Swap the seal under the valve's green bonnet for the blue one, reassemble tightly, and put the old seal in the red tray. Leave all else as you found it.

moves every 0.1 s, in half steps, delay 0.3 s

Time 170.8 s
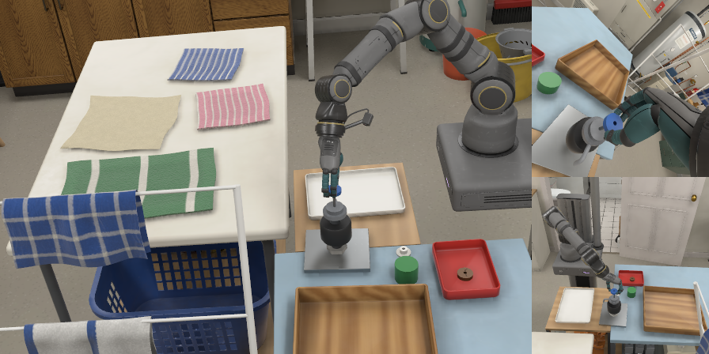C536 R511756585500600500475500403027t513517605i517557605m503556605e572693663

R499514498t500509498i500495499m501497499
R498518501t500510498i500494499m501496499
R498516501t500510498
R499514503t500510498
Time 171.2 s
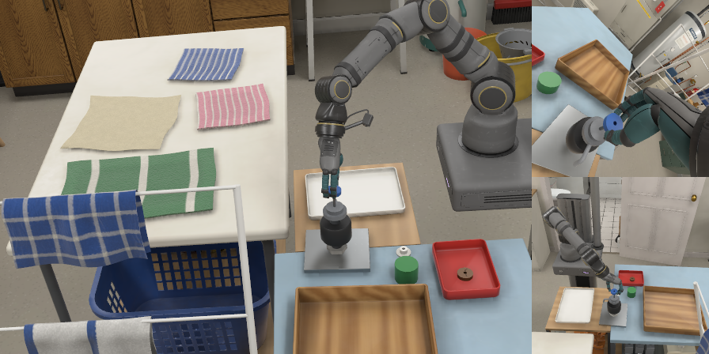C536 R511757585500600500475500403027t513517605i518557605m503556605e572693663

R501512502
R501510502
R501508502t500509499
hold
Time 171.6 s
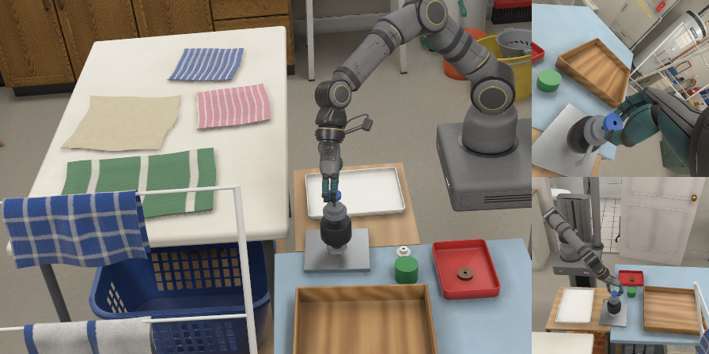C536 R511759585500600500475500403026t512518605i518557605m504556605e571694663

Rt501510498i499494498
R499506503t501511498
Rt501510498
Rt501511498
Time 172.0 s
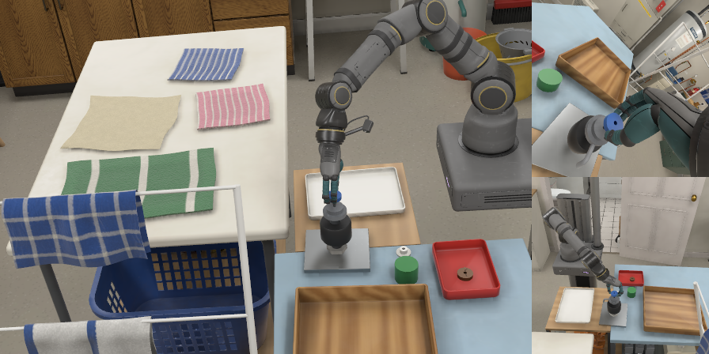C536 R511760585500600500475500403026t512518605i518557605m504556605e571694663

Rt501514497i500492498m500495498
Rt501516496i500491498
Rt501513497i500493498
R501502502t500505500i500497500m500498500
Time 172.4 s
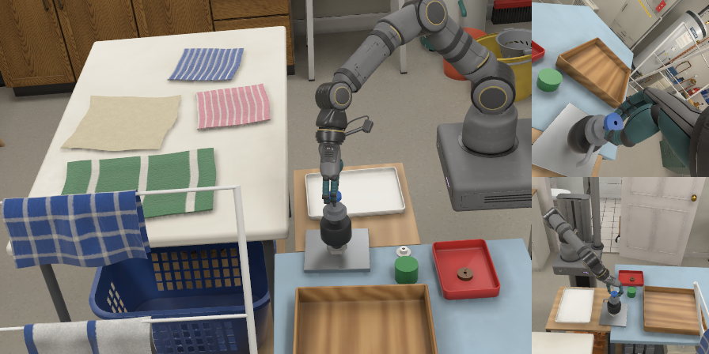C536 R511760585500600500475500403026t512518605i517557605m504556605e571694663

R500500500t500499500i500501500m500501500
Rt500498500m500502500
R499500503t500498500i499502500m500502500
Rt500498500i499503500m500503500
Rt500496500i500504500m500504500
Rt500498500m500505500
Ri500503500m500505500
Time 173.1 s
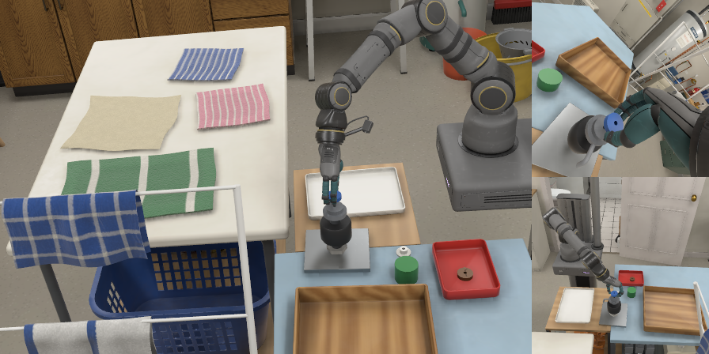C536 R511760585500600500475500403031t512515605i517559605m504558605e571694663

Rt501501500
hold
hold
R501486502
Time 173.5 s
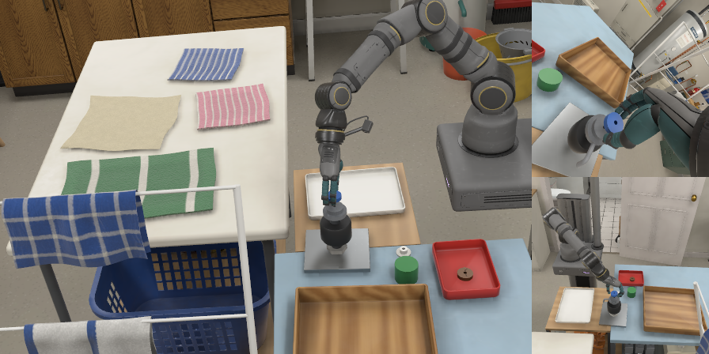C536 R511760585500600500475500403038t512513605i517563605m504563605e571694663

R503474503t500504500i501498501m500498501
R503474503t500509500i501492501m500492501
Rt500511500i501489500m500489500
Rt501513497i500492498m500496499
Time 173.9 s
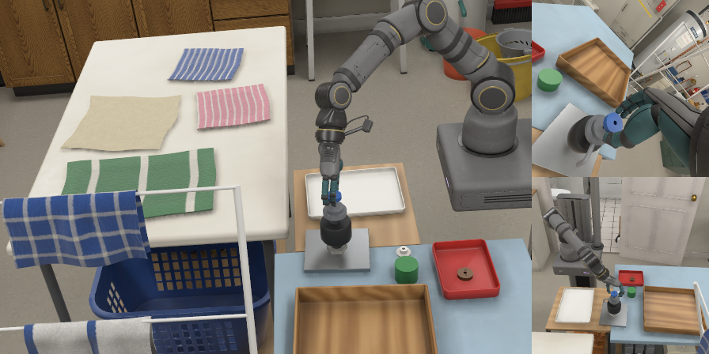C536 R511759585500600500475500403038t513514605i517564605m504564605e571694663

Rt500501500i500496500m500498500
Rt500501500i500498500m500499500
Rt501517494i499487496m500492498
Rt500499500i500499500m500498500
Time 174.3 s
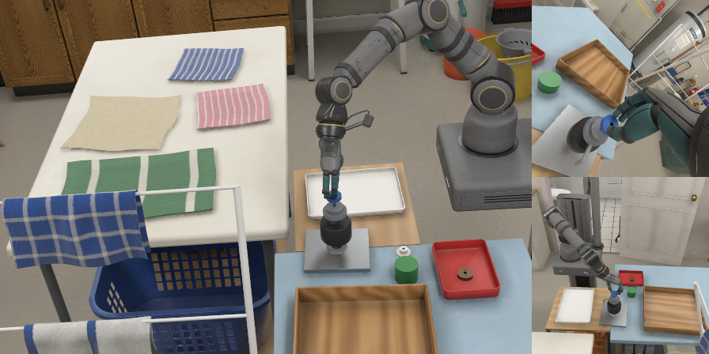C536 R512757585500600500475500403016t513527603i518553605m504556605e572693663

Rt500506498i500496499m500497499
R499506503t499492503i500507502m500501501
R499512503
R501520502
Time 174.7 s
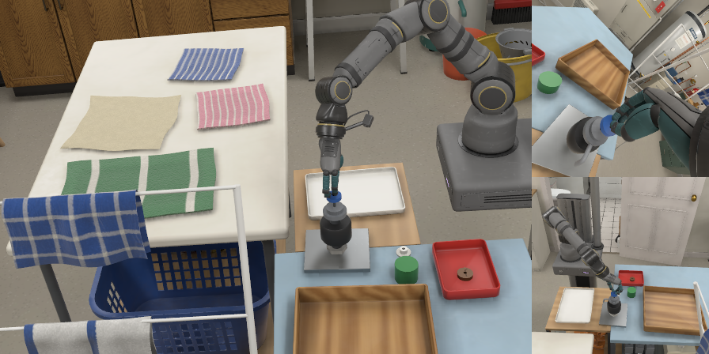C536 R512757585500600500475500403007t513531603i518548604m504552605e572693663

R501522502
R501530502
R499534503501498497500t500497501m500501501
R499534503i501502501
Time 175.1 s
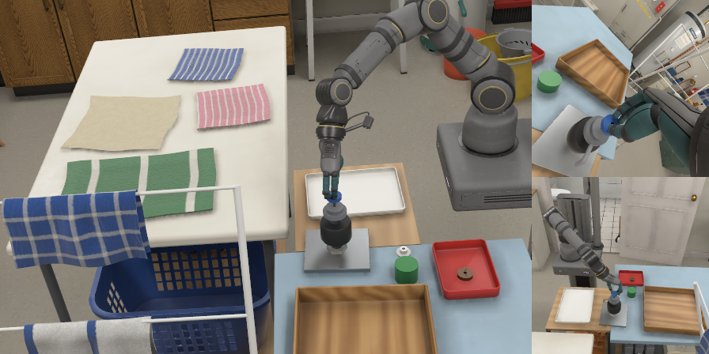C536 R512758585499600500475499403011t513528604i517551605m503552605e572694663

R499534503m500502501
R499532503t500496501
R499532503i500502500
R499526503m500503501
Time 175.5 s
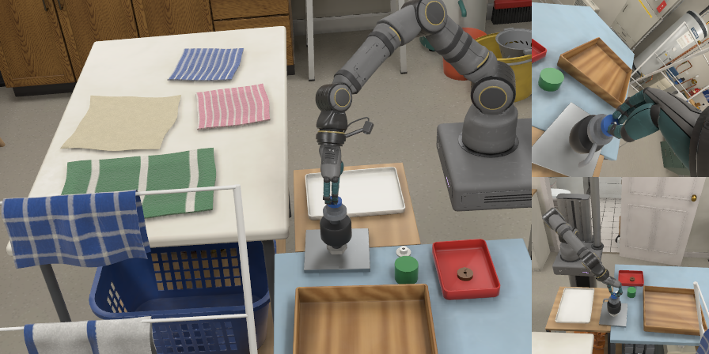C536 R512762585500600500476500403011t513528604i518552605m504551605e570695663

Rt500496500i500503500m500501500
Rt500495501i500502501
Rm500500501
Rt500502500i500499500m500499500
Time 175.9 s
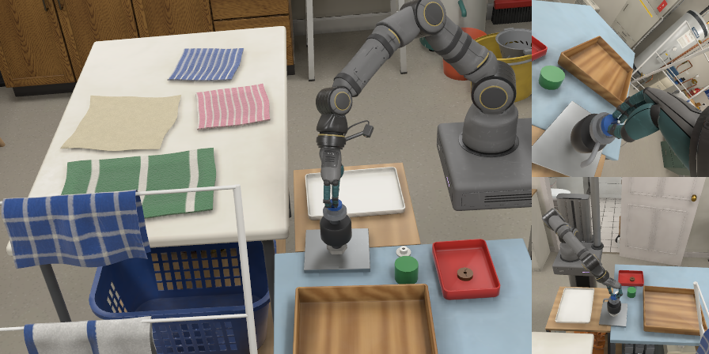C536 R512763585500600500476499403013t513527604i518552605m504553605e570695663

Rt501509497i499495498m500497499
Rt502515495i499492497m500495498
Rt501511497i500494498m500497499
R499508504t501505499i500497500m500501500
R499482504t500495501i500505501m500509501
R517458500499498503500t499483502i500513501m500516502
R546440499491494512500t499480502i500516501m500516501
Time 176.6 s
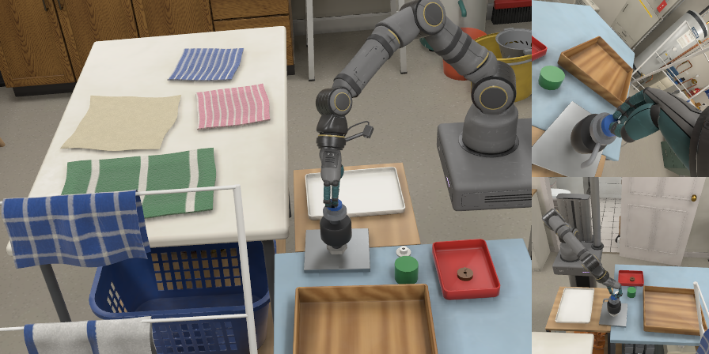C536 R512764585500600499476499403006t513532603i517551604m504549604e570696663

R583444496484490521500
R613470496478488527500t500492500e588450556
R630500494475486526500
R636524494478486523500
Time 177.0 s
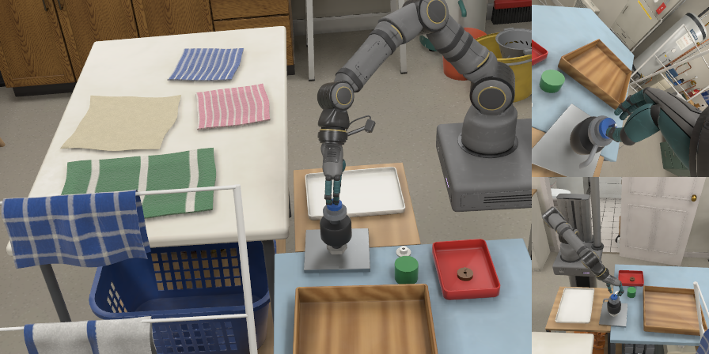C536 R516757585497600497478496403036t512516605i517564605m503565605e577690666

R625548494486486514500
R606574494493484505500
R576600494504484494500
R547618494517484483500
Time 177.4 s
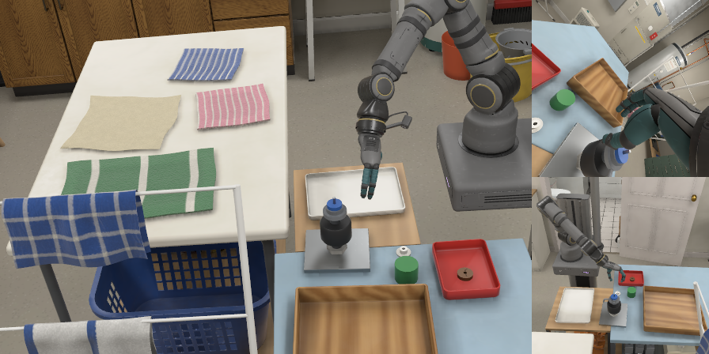C536 R536757583483597483487481403044t512511605i517568605m503568605e588686676

R523622494526486478500
R509616495530486477500
R501600497525490481500
R498578501519492487500
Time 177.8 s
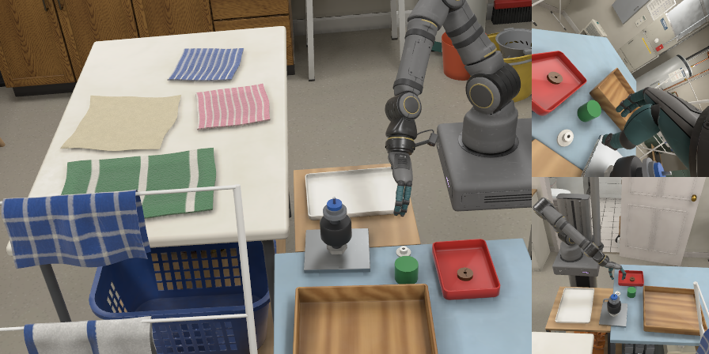C536 R549773582488598485495484401044t512511605i517568605m503568605e580689673

R499552503512494492500
hold
R499510503
hold
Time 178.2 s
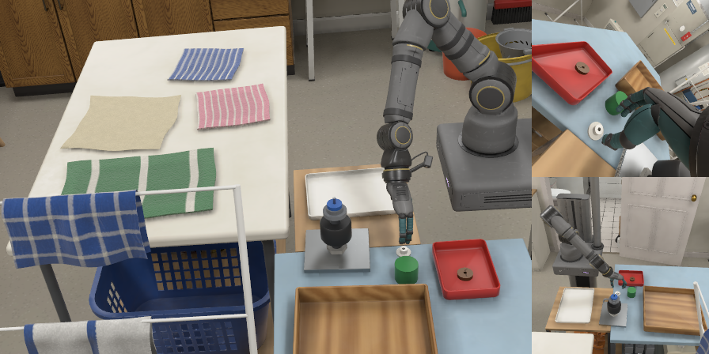C536 R550790581499600498500498400044t512511605i517568605m503568605e571694664

hold
hold
hold
hold
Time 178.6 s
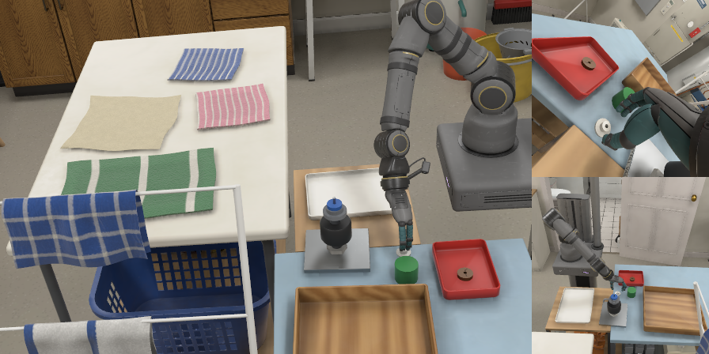C536 R550792582501600500501500400044t512511605i517568605m503568605e570695663

R499512498t500506500i500495500m500495500
R501524497
R501534497i500495500m500495500
R502534499t500505500i500495500m500495500
R500528500t500502500i500498500m500499500
R501520502t501506499i500496499m500498500
